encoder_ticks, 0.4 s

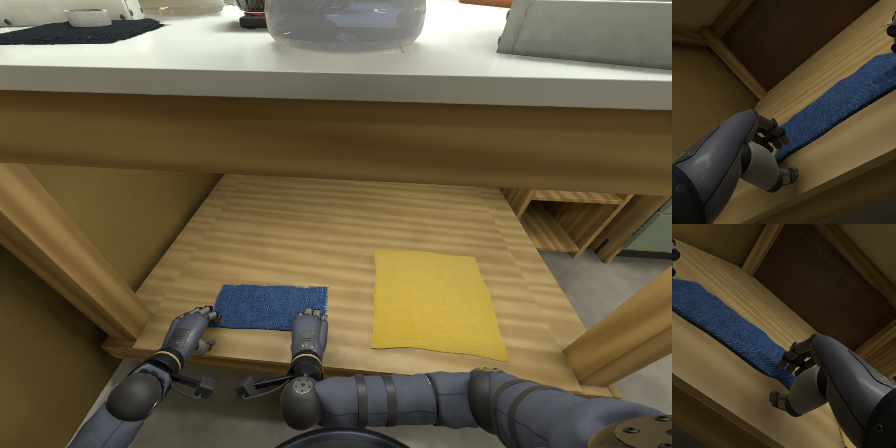R joints 24 17 -78 106 -36 -92 87, 453 -23 273, 43 -9 -90, 88 -19 44, 34, tips 15 22 124, 21 71 125, 4 71 125, -13 72 121, -27 74 110. L joints -2 37 -26 110 7 -29 29, 510 193 272, 41 -14 -90, -86 28 -44, 34, tips 15 -22 125, 21 -72 125, 4 -72 125, -13 -72 122, -27 -74 109. Torso joints 190. Base. Head -14 42. Camera 131 -20 909, 72 -18 -67, -24 -97 0
2321,2242,1165,3251,1639,996,3037,34,15,22,124,21,71,125,4,71,125,-13,72,121,-27,74,110,2020,2474,1757,3298,2127,1714,2376,34,15,-22,125,21,-72,125,4,-72,125,-13,-72,122,-27,-74,109,190,0,0,2048,1890,2525

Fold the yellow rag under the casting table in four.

2327,2236,1209,3307,1721,958,2972,43,15,18,124,21,76,125,4,76,125,-13,77,121,-27,78,110,2065,2514,1735,3353,2193,1589,2374,43,15,-17,125,21,-76,125,4,-76,125,-13,-77,122,-27,-78,109,190,0,0,2048,1888,2526
